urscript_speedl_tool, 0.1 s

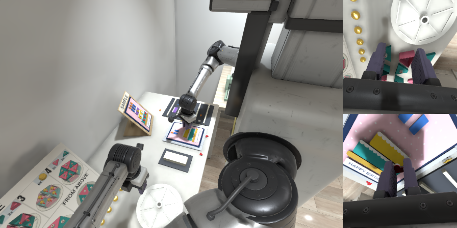R 65 709 683, 0 100 0, -58 0 82, 15. L -147 579 271, 0 100 0, 94 0 -34, 44. Base. Camera 763, -2 67 74, 100 4 0

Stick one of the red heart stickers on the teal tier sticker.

speedl(in_tool([0.031, -0.143, 0.012, -0.02, 0.00, 0.57]), a=5) # right
rq_move(255) # right
speedl(in_tool([0.000, 0.000, 0.000, 0.00, 0.00, 0.00]), a=5) # left
rq_move(135) # left
set_base([0.000, 0.000, 0.00])
